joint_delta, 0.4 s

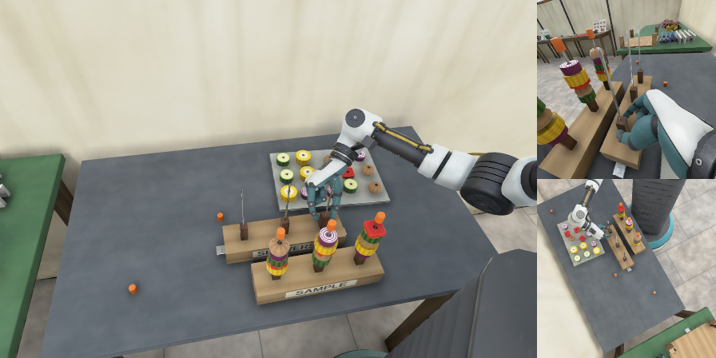R joints 19 26 70 81 -90 -32, 421 -239 90, -42 56 -72, 77 63 3, 14, tips 15 27 124, 16 68 126, 7 44 64, -10 43 56, -22 41 52. Torso joints 450. Base. Camera 327 265 791, 29 -58 -76, -87 -48 4

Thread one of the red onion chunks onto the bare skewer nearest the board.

R502507499507501503515t499488500i499511500m500499509r500500508l500498505
